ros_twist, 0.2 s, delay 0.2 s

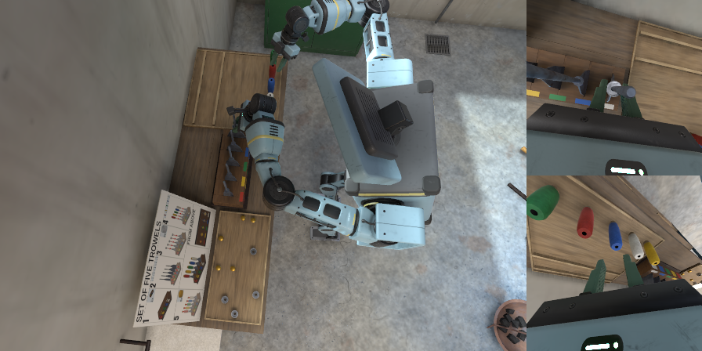R 436 -415 178, 29 30 -91, -72 69 0, 32. L 567 -121 170, 50 0 -87, 0 -100 1, 25. Base. Camera 425 428 1282, 1 -31 -95, -99 -11 2

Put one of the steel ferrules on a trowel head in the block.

right_twist: {linear: {x: 0.000, y: 0.000, z: 0.000}, angular: {x: 0.00, y: 0.00, z: 0.00}}
right_gripper: {position: 0.032}
left_twist: {linear: {x: 0.000, y: 0.000, z: 0.000}, angular: {x: 0.00, y: -0.01, z: 0.00}}
left_gripper: {position: 0.042}
cmd_vel: {linear: {x: 0.000, y: 0.000}, angular: {z: 0.00}}
